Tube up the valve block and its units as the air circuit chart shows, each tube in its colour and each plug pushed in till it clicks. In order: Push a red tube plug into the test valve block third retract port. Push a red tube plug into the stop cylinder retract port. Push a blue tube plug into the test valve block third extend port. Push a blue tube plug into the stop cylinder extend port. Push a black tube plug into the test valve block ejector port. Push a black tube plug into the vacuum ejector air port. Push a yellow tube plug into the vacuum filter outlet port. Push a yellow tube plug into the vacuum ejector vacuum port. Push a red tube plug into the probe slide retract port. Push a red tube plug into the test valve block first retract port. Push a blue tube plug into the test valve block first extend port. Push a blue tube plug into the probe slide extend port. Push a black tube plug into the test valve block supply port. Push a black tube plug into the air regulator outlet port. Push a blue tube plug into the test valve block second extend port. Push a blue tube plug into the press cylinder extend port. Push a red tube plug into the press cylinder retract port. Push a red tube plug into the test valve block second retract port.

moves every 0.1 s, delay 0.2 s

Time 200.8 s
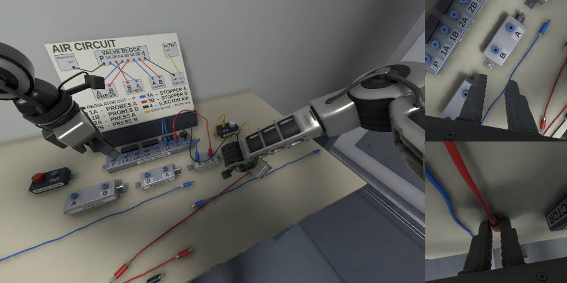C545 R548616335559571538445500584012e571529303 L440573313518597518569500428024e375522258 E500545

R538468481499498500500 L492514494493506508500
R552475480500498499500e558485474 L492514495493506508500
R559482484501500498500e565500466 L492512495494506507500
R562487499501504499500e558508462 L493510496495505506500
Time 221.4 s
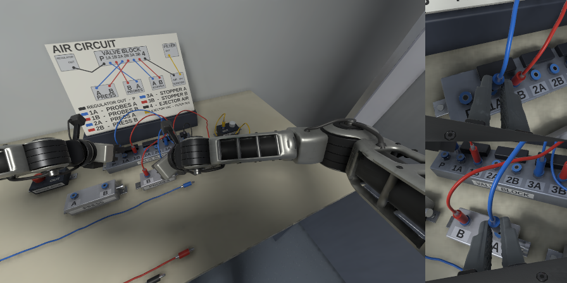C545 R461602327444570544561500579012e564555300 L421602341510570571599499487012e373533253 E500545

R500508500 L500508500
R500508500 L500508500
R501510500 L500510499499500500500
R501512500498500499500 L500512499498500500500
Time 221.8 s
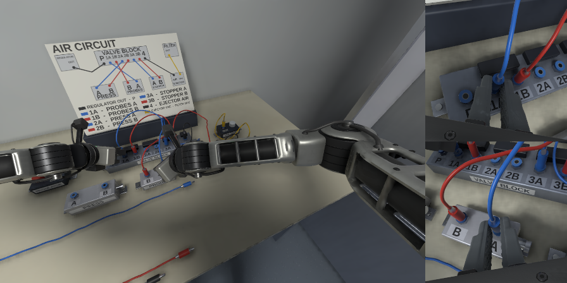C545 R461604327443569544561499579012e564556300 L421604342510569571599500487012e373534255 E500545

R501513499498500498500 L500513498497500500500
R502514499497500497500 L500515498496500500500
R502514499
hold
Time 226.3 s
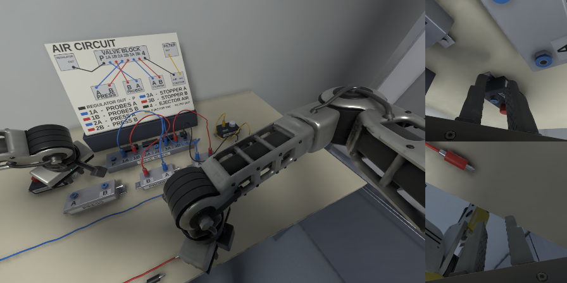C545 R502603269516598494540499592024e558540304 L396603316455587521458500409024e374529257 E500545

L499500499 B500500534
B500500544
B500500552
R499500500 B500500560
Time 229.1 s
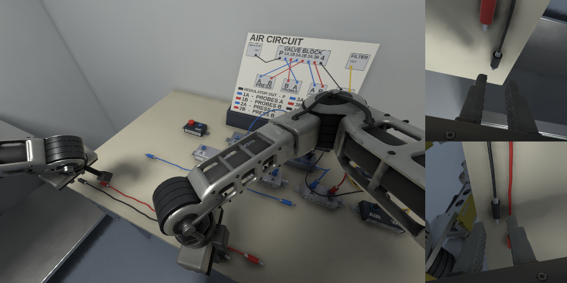C545 R504610268533594493522500598027e549543304 L393608319442577526458500409024e376530263 E500545

R501516500499496494500 L498520502502500505500
R500511500 L499515501502500503500
R500505500500500499500 L500508500
R500502500500500500473 L500502500500500500476
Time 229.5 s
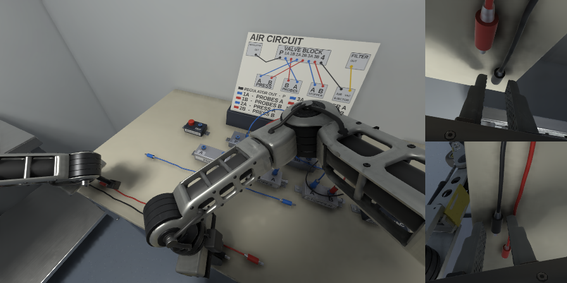C545 R504616268542591494514500599027e543546302 L391616320436571529459500409024e379536268 E500545

L500500500
hold
hold
hold
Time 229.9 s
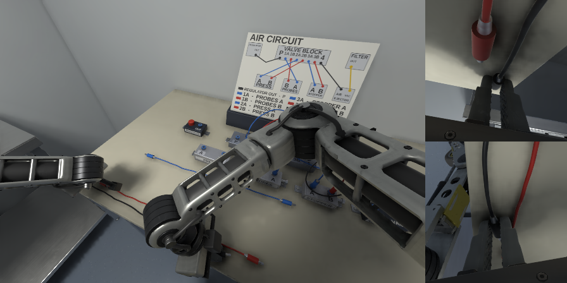C545 R504617268542591494514500599012e543547302 L391616320436571529459500409012e379536269 E500545

hold
R495487502501501504500 L505486498498500496500
R490473505502502509500 L512473497496499491500
R490467512503508515500 L523468502495493486500e498483498
R492468519504514519500 L533470509493486482500
R497477524505519520500 L540478517493481479500
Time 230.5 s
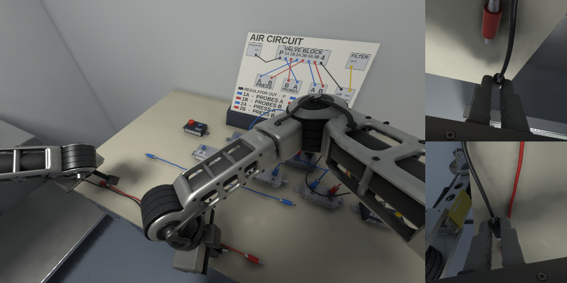C545 R501608271529596495520499598012e549541304 L397608320444580523463501407012e378532266 E500545

R501487526506523518500 L543488522495479478500
R503490527508525517500 L544491524498478479500
R504490528510525517500 L544492525499477479500
R505491529511524516500 L544491526501477478500
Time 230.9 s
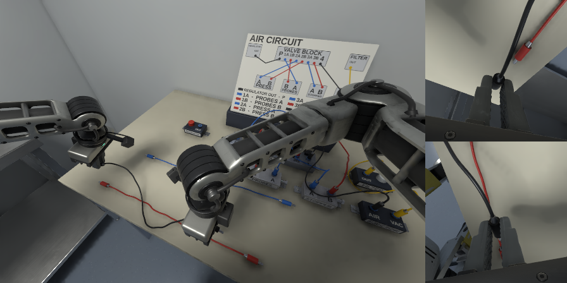C545 R501600282500600500551500586012e569538303 L415601329469595502493500400012e384530277 E500545

R505490530513524514500 L544491528503477478500e513500515
R505489530514525513500 L543491529505477479500
R506489531515525512500 L542489530507477480500
R508490532516524510500 L542490529509478481500
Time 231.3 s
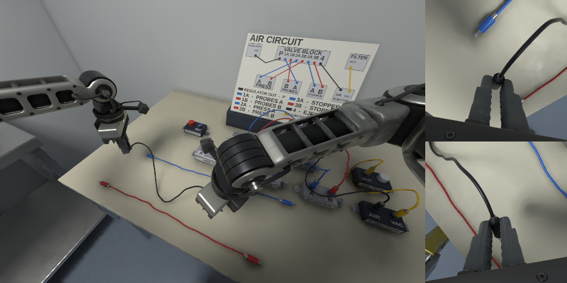C545 R503596294483596520576500565012e581537300 L432597339497600499525500403012e389529283 E500545

R510490534518524508500 L541491530511478482500
R512491537519525506500 L540491531512479483500
R513493540519525505500 L539491531512480485500
R515494544519525504500 L539492531513480487500
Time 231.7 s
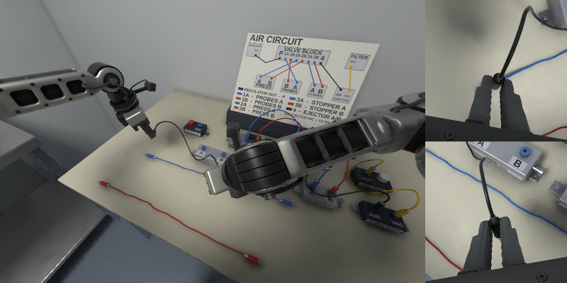C545 R508591311485583554596500527012e586540298 L453591354526595519559500419012e394532288 E500545

R518495547519525502500e487498505 L537493530514481488500
R520498550519525499500e480483510 L536494529514483489500
R520499553519524497500e474476511 L534496529513484491500e519503515
R520500550517521497500 L530499527512485493500
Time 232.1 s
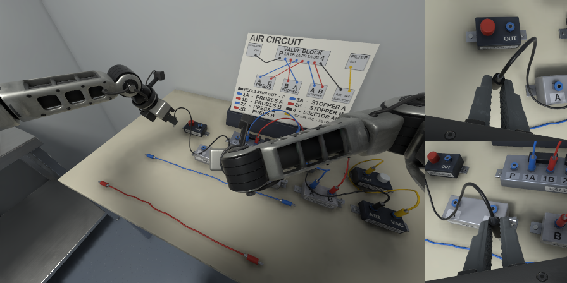C545 R515589328505566575600500493012e583541299 L468588365534585541578500437012e398534291 E500545

R519501545514518497500e471479508 L526500524511488495500
R517505538509513497500e473478507 L521507522508491497500
R514506534506509497500 L516513521506494498500
R512511526503505498500 L512516518
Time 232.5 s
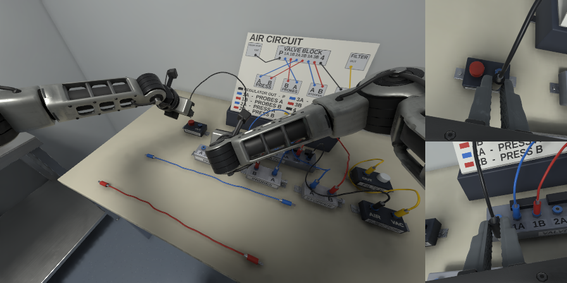C545 R523589350532545584593501464012e571533303 L481588377531573560589499454012e408536297 E500545

R509511519 L508515514
R505507510 L503509508501500500500
hold
hold
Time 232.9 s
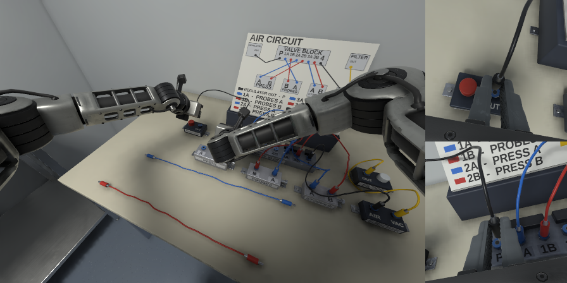C545 R528594360538541583591500458012e568533304 L486595384530570564591500458012e417542301 E500545

hold
R498503504 L502504499
R497507508 L504508498
R496511509499500500500 L504511498
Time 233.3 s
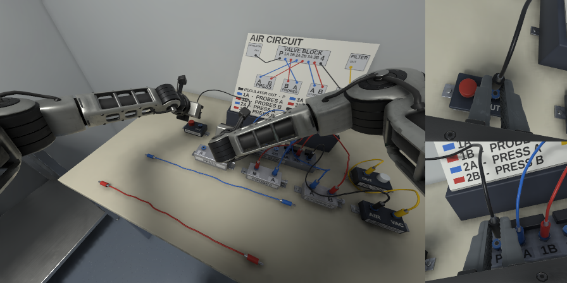C545 R528594361538541583591500458012e568534304 L487595384530570565591500458012e418542301 E500545

R497512508e491504501 L503511499
R498512504e495506500 L502512499
R500511501e496508500 L501512499
R500510500 L500510500
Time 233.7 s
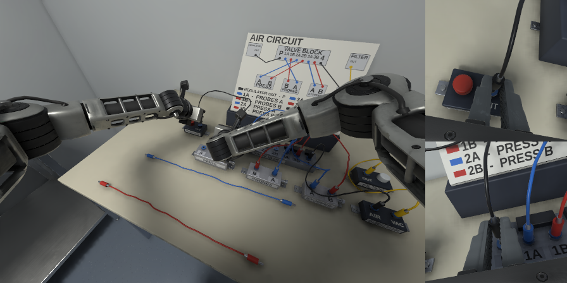C545 R527599364538542582591500458012e565537304 L488600383530570565591500458012e419545301 E500545

R500509500 L500509500500500501500
R500508500 L500508500
R499509499 L500508500
R499511499498500501500 L499510499
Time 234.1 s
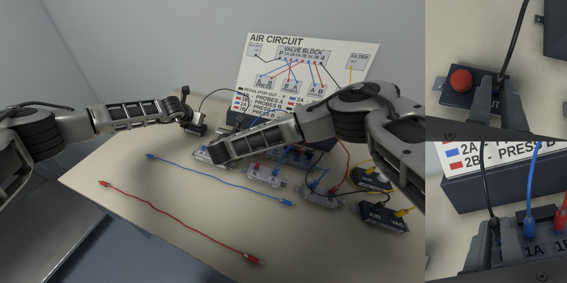C545 R527602364538541583591500458012e564538304 L488604383530570565591500458012e420547301 E500545

R499512498 L499512499498499501500
R499514498497499502500 L499513499497499501500
R499516498495499502500 L499514498496500501500
R499513498 L499514498
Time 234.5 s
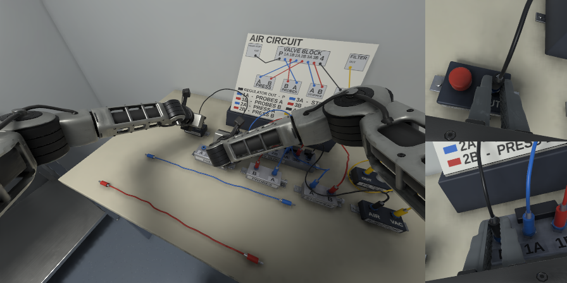C545 R527604365539540583591500458012e563540305 L488606384529570565591501459012e421548301 E500545

hold
hold
R498514498 L499515498
R498516498495500502500 L498517497496500502500
R498517497 L498518497
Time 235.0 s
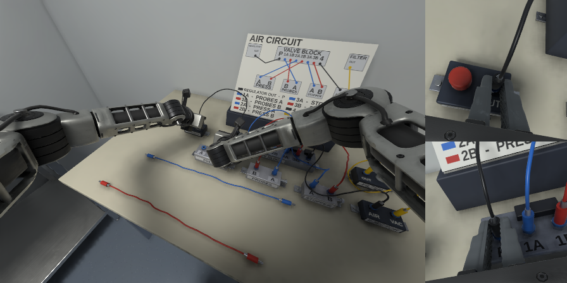C545 R527605365538541583591500458012e563541305 L488606384529570565591500458012e421549302 E500545

R498517497 L498516497495500502500
L498516497
hold
hold
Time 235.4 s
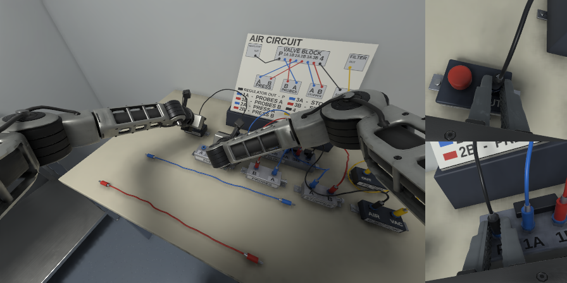C545 R527606365539542582590501457012e563542305 L488607384529571564591501458012e421549302 E500545

R499507498497499501500 L499509498498500501500
R499501499499500500512 L499502500500500501512
R499500499 L499501500
R499499499
L500498500
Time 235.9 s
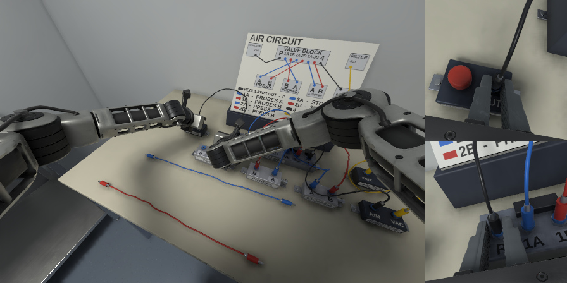C545 R527606364539542582590501457024e563541304 L488607383529571565591501458024e421549301 E500545

R500498498501501500500 L499497499
R496492490 L497488492e490489499
R490483480500500500500 L493475484
R486471471499500501500e499482502 L491463478499500500500
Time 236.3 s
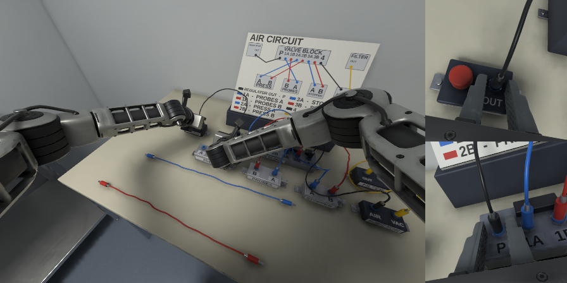C545 R527606363539542582590501457024e563541304 L488606383529571564591501458024e421548301 E500545

R484465464498500501500e492468503 L490456476497500500500
R483460462497500501500e488460502 L491452479495500502500e487487496
R485457462495500502500e491458499 L492452482493501503500e488470497
R490456462491497504500e501449494 L490457482490504504500
